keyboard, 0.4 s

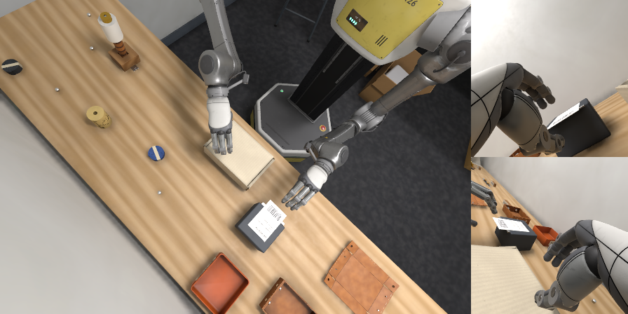R 66 683 248, 18 91 -37, -3 -37 -93, 48, tips 13 19 134, 25 83 136, 6 83 135, -11 84 132. L 278 732 77, -57 57 -59, 40 82 41, 51, tips 13 -17 134, 25 -84 135, 7 -85 135, -11 -85 131. Base. Camera 825, 13 95 28, 99 -14 0

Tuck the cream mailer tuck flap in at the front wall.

R> d66 f16 w7 k1 q1 x1
